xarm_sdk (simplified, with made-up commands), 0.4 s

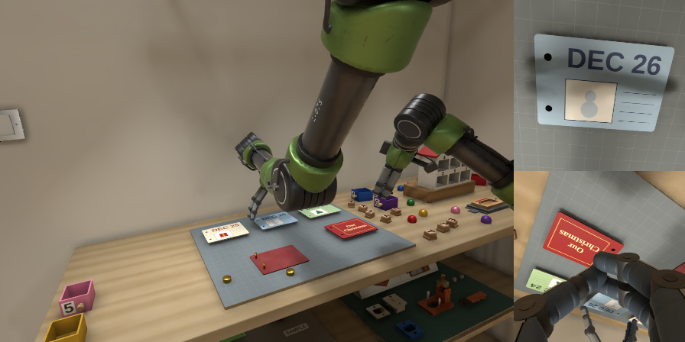R 403 -90 158, 35 14 -93, -58 81 -10, 0, tips 0 -3 143, 12 4 145, -12 4 145. L 674 100 54, 9 -1 -100, 1 -100 1, 126, tips 0 83 141, 12 -81 143, -12 -81 143. Base. Camera -150 474 415, 90 -35 -24, -38 -92 -7
right.set_servo_cartesian([402.9, -89.9, 157.9, -174.0, 21.0, -141.9])
right.set_gripper_position(0)
right.move_thumb(0.0, -2.6, 143.2)
right.move_index(11.5, 3.9, 145.1)
right.move_middle(-11.5, 3.9, 145.1)
left.set_servo_cartesian([673.6, 99.7, 54.4, 179.4, -4.9, 0.4])
left.set_gripper_position(850)
left.move_thumb(0.0, 82.6, 141.2)
left.move_index(11.5, -81.2, 142.8)
left.move_middle(-11.5, -81.2, 142.8)
base.move(0.0, 0.0, 0.0)

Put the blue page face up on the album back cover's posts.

right.set_servo_cartesian([403.1, -89.9, 157.8, -174.0, 21.0, -141.9])
right.move_thumb(0.0, 0.5, 141.5)
right.move_index(11.5, 1.3, 143.7)
right.move_middle(-11.5, 1.3, 143.7)
left.set_servo_cartesian([676.3, 97.3, 24.6, 180.5, -0.2, 0.0])
left.move_thumb(0.0, 81.8, 140.8)
left.move_index(11.5, -80.9, 143.4)
left.move_middle(-11.5, -80.9, 143.4)
